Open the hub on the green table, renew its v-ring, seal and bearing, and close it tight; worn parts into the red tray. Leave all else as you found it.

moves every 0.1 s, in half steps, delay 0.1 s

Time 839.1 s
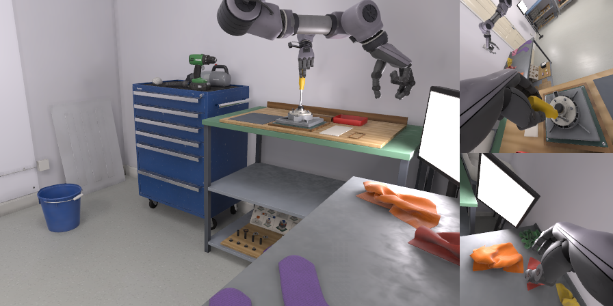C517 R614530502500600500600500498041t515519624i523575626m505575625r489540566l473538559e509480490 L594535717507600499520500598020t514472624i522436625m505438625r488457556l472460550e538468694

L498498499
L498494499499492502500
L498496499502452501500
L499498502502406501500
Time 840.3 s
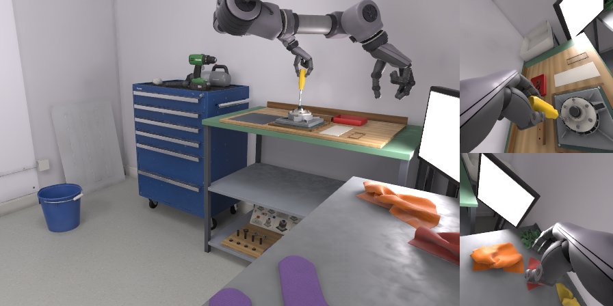C517 R613530502500600500600500498041t515519624i523575626m505575625r489540566l473538559e509480490 L594534717499600506400499507020t514472624i522436625m505438625r488457556l472460550e494473696

L504498500503382499500
L504498500503380499500
L504498502503378499500
L503498503504376502500
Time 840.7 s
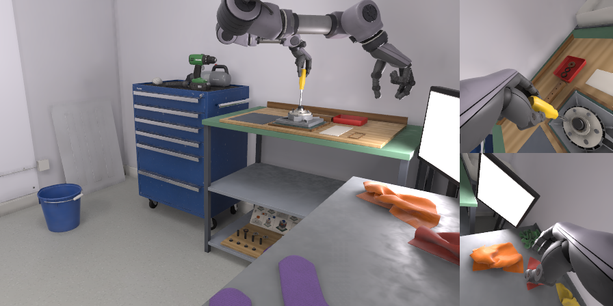C517 R613530502500600500600500498041t515519624i523575626m505575625r489540566l473538559e509480490 L594534717495600503429499429020t514472624i522436625m505438625r488457556l472460550e498485677

L504498502504378502500
L502498501504378502500
L501498503501380503500
L501498503501376503500
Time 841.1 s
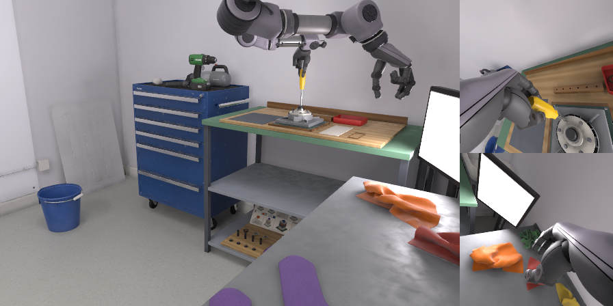C517 R613530502500600500600500498041t515519624i523575626m505575625r489540566l473538559e509480490 L594534718495600499510499400020t514472624i522436625m505438625r488457556l472460550e520489664

L502496501501398503500
L500496500503446503500
L498498499501482503500
hold
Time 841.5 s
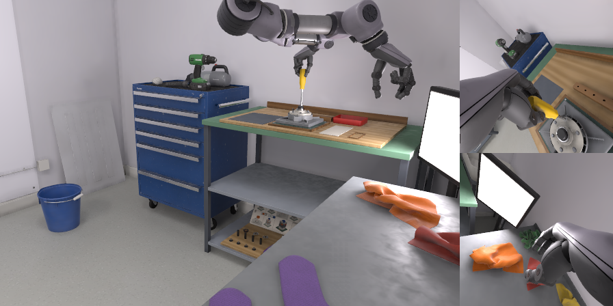C517 R614530502500600500600500498041t515519624i523575626m505575625r489540566l473538559e509480490 L594534718495600496563500422020t514472624i522436625m505438625r488457556l472460550e538483665

hold
hold
Lt507464485m500514493
L500500500
L500502500
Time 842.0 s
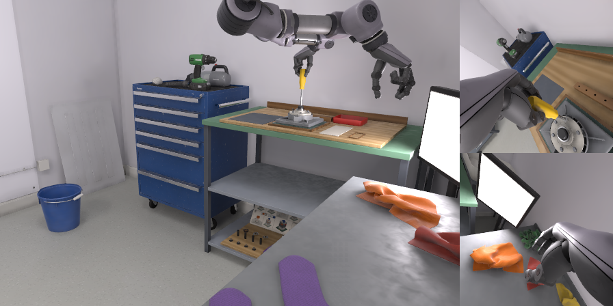C517 R613530502500600500600500498041t515519624i523575626m505575625r489540566l473538559e509480490 L594534718495600496563500422020t515472624i522436625m505438625r488457556l472460550e538483665

L500506500
L498506499
L498506499501522498500
L499506497500568500500
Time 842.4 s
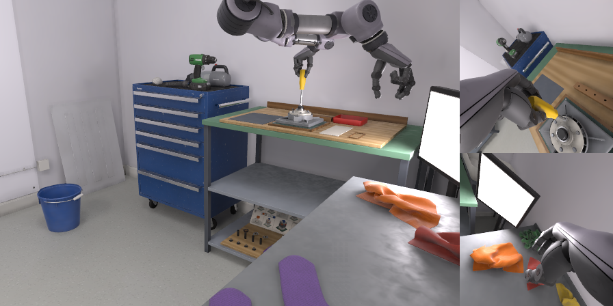C517 R614530502500600500600500498041t515519624i523575626m505575625r489540566l473538559e509480490 L594535718495600496563500422020t516472624i522436625m505439625r488457556l472460550e538483665

L500506496498606499500
L498506495498622499500
L497506497500622500500t504463484
L497506497500622500500
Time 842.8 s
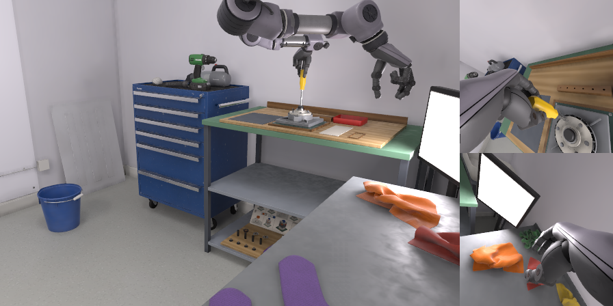C517 R614530502500600500600500498041t515519624i523575626m505575625r489540566l473538559e509480490 L594535718494600499502499400020t516472624i522436625m505439625r488457556l472460550e521488664

L498506495499622497500
L495506496499624497500
L495506496498622499500
L495506496498620499500
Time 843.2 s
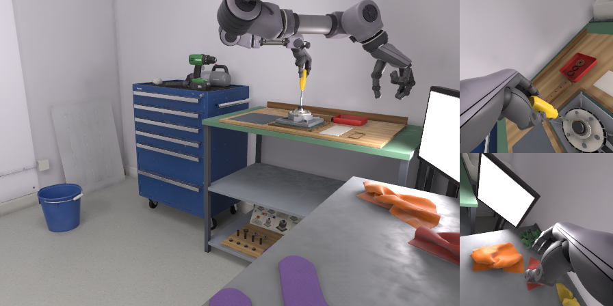C517 R614530502500600500600500498041t515519624i523575626m505575625r489540566l473538559e509480490 L595535717495600505423500436020t516472624i522436625m505439625r488457556l472460550e500486675

L495506498498616499500
L494506499496612500500
L496506500496608500500
L495506502497608501500
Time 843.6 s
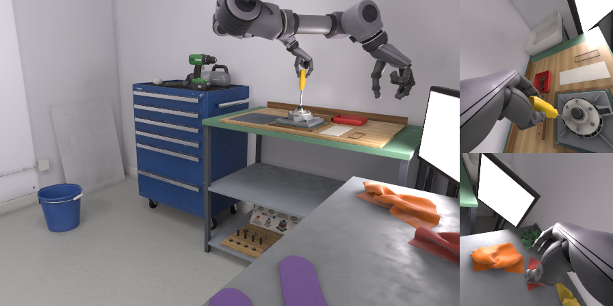C517 R614530502500600500600500498041t515519624i523575626m505575625r489540566l473538559e509480490 L594535717500600507401499515020t516472624i522436625m505439625r488457556l472460550e494475694

L494506499497610501500
L496506500497616501500
L496506500497618501500
L496506500497624501500
